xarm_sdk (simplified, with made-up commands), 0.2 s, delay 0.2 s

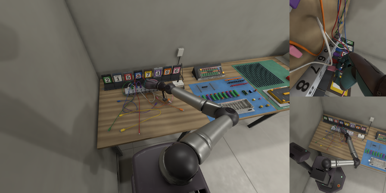R 676 -18 72, 91 1 -41, -1 100 1, 0, tips 18 37 105, 19 58 107, 6 43 74, -10 40 66, -21 39 59. Base. Camera 15 138 761, 60 -12 -79, -19 -98 0
arm.set_servo_cartesian([675.9, -18.2, 71.7, 179.0, 65.8, 179.8])
arm.set_gripper_position(0)
arm.move_thumb(18.0, 36.7, 105.2)
arm.move_index(18.9, 57.7, 106.8)
arm.move_middle(6.4, 43.2, 73.6)
arm.move_ring(-9.9, 39.8, 65.6)
arm.move_little(-20.9, 39.0, 59.0)
base.move(0.0, 0.0, 0.0)

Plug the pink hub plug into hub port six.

arm.set_servo_cartesian([676.1, -19.2, 70.9, 179.1, 65.7, 179.7])
arm.move_thumb(17.4, 39.8, 106.4)
arm.move_index(18.4, 59.8, 107.9)
arm.move_middle(6.3, 43.2, 74.4)
arm.move_ring(-10.0, 39.8, 66.4)
arm.move_little(-20.6, 38.8, 59.7)
base.move(-0.1, -0.1, 0.0)
